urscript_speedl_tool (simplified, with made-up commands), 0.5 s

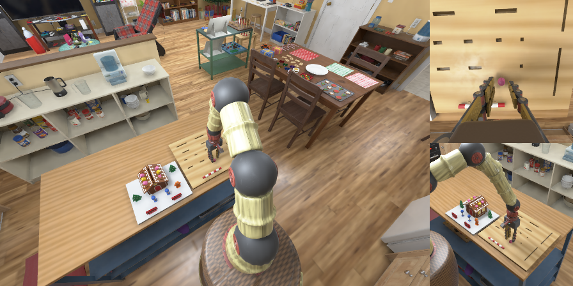R -2 928 616, 0 100 0, 85 0 53, 34. Base. Camera 1850, 0 78 62, 100 0 0

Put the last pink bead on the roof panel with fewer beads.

speedl(in_tool([0.002, 0.002, 0.037, 0.00, 0.00, 0.00]), a=5)
rq_move(208)
set_base([0.000, 0.000, 0.000])
